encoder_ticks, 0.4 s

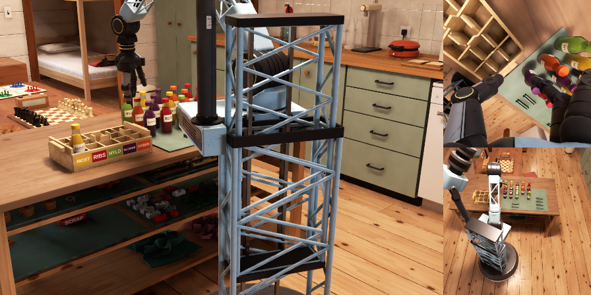R joints -25 32 7 104 -10 42 59, 644 323 1005, 7 -2 -100, 93 -36 7, 55, tips 0 -40 176, 30 125 157, 0 38 178, -30 124 158. Torso joints 543. Base. Camera -1354 562 1464, 90 -28 -33, -30 -96 0
1764,2416,2126,3229,1931,2524,2721,55,0,-40,176,30,125,157,0,38,178,-30,124,158,543,0,0,2048

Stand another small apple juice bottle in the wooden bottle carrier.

1859,2447,2128,3168,1934,2547,2620,55,0,-41,176,30,125,157,0,38,178,-30,125,157,543,0,0,2048
